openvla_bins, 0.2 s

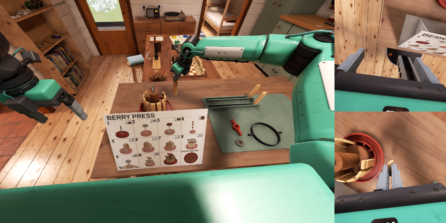R 51 -194 664, -24 40 89, 69 -57 44, 7. L -320 18 341, 0 62 79, 100 -7 5, 110. Base. Camera 617, 0 -61 -79

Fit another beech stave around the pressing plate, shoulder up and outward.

96 137 133 127 114 110 0 128 128 128 128 128 128 255 128 128 128
